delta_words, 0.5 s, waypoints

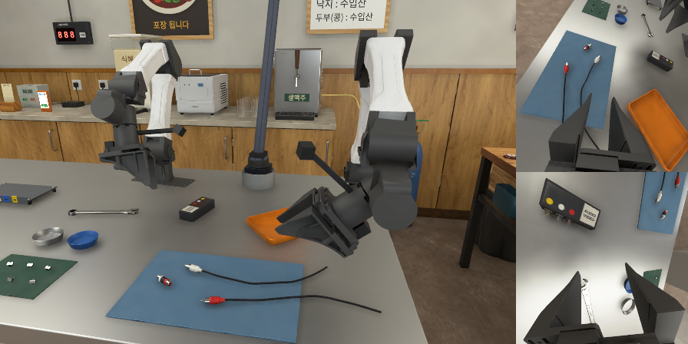R -259 291 776, 16 88 -45, 10 -47 -88, 75. L 41 275 533, -76 63 14, 13 -6 99, 34. Camera 378, 0 32 95, 100 1 0

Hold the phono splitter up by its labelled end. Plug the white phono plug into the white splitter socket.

R right 45 down 13 near 3 tipaway 3 ccw 24 tipleft 23 L left 91 down 30 near 8 tipnear 3 cw 11 tipright 8
